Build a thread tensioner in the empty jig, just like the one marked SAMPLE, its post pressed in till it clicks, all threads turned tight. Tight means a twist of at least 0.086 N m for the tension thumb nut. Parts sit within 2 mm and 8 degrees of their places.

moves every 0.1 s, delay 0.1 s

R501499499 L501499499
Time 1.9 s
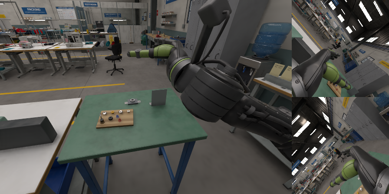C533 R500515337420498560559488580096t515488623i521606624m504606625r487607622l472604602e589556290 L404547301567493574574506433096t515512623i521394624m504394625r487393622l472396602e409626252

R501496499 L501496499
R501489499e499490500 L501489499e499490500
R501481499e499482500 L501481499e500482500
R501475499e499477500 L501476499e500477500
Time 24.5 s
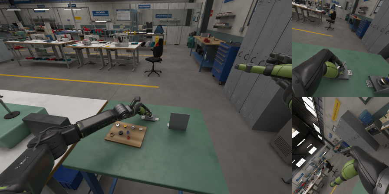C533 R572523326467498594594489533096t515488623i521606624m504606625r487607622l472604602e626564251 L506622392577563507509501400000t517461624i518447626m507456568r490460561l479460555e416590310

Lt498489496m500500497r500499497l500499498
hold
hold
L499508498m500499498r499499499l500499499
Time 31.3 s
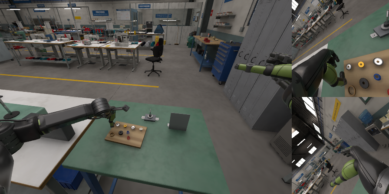C533 R571523326467498594594489533096t515488623i521606624m504606625r487607622l472604602e626564251 L454623373499600503510503401022t517479606i517428608m506456574r490460566l478461559e394572301

L509511499m500500501r500500501l500500501
L507511499
L504509499t500501500
L502506499
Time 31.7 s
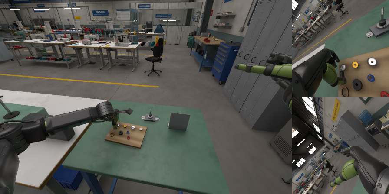C533 R572523326467499594594489533096t515488623i521606624m504606625r487607622l472604602e626564251 L457628373499600503510503401019t517477606i517429608m506456574r490460566l478461560e396574303

L501504499
hold
hold
hold
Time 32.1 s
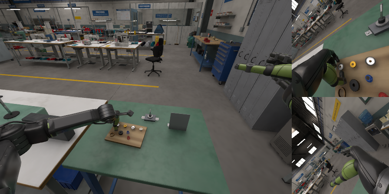C533 R571523326467498594594489533096t515488623i521606624m504606625r487607622l472604602e626563251 L458630373499600503510503401020t517477606i517429608m506456574r490460566l478461560e397575303

Lt501495500i501505500
hold
Lt500496500i500505500
Lt500498500i500505500
Li501505500
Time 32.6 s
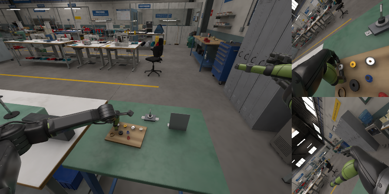C533 R572523326467498594594489533096t515488623i521606624m504606625r487607622l472604602e626564251 L458630373499600503510503401013t518473606i517433608m506456574r490460566l478461560e397575303

Lt500498500i501505500
Lt500497500i500505500
Lt500499500i500501500
Lt500499499i500502498m500500499r500500499l501500499
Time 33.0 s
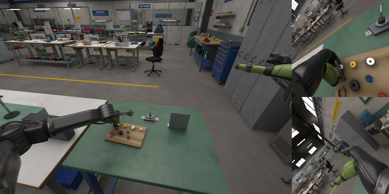C533 R572523326467498594594489533096t515488623i521606624m504606625r487607622l472604602e626564251 L458630373499600503510503401009t517471606i518438608m506456574r490460566l478461560e397575303

Lt501498499i501503498m500500497r500500497l501500497
Lt500498499
Lt500497499i500505499m500500497r500500497l501500497
Lm500500497r500500497l500500497
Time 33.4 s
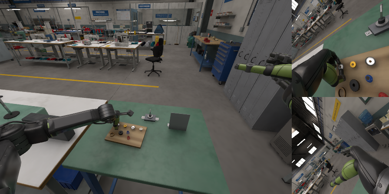C533 R572523326467498594594489533096t515488623i521606624m504606625r487607622l472604602e626564251 L458630373499600503510503401008t518470606i518438608m506456572r490460564l479461557e397575303

Li501505498m500500497r500500497
hold
L500498499m500500497r500499497l500499498
L500494499
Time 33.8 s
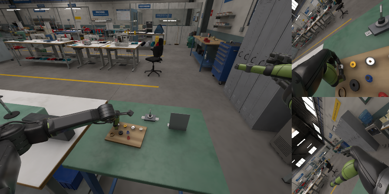C533 R572523326467498594594489533096t515488623i521606624m504606625r487607622l472604602e626564251 L458630373499600503510503401007t518470606i518438608m506456568r490460561l479461555e397575303

L501488500
L502483500m500499498r499499499l500499499
L506477501
L511468503
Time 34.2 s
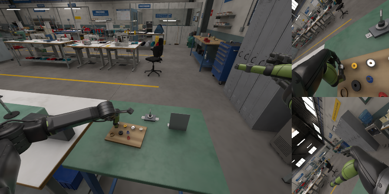C533 R572523326467499594594489533096t515488623i521606624m504606625r487607622l472604602e626563251 L458626373499600503510503401008t518470607i518438608m506456566r490459558l479460553e397574303

L520466507
L531470512
L540479516
L545487518
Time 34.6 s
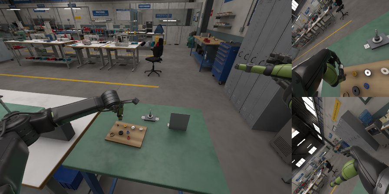C533 R572523326467498594594489533096t515488623i521606624m504606625r487607622l472604602e626564251 L466614376499600503510503401008t518470607i518438608m506455565r490459558l478459552e404570309

L546494518
L546497518
L544498517
L540499515
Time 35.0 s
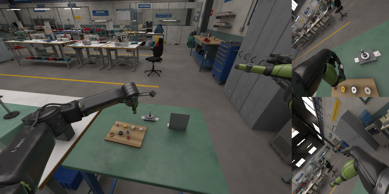C533 R571523326467499594594489533096t515488623i521606624m504606625r487607622l472604602e625563251 L486611385499600503510503401008t518470607i518438608m506455565r490459558l478459552e422569318

L532502512
L522505508
L512505503
L505504501
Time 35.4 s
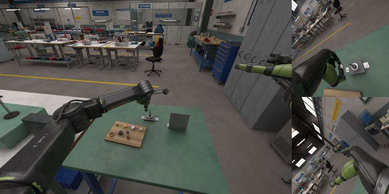C533 R571523326467498594594489533096t515488623i521606624m504606625r487607622l472604602e625563251 L500612390499600503510503401008t518469607i518438608m506455565r490459558l478459552e438569322

L502502500501500499500
L500501499
hold
hold
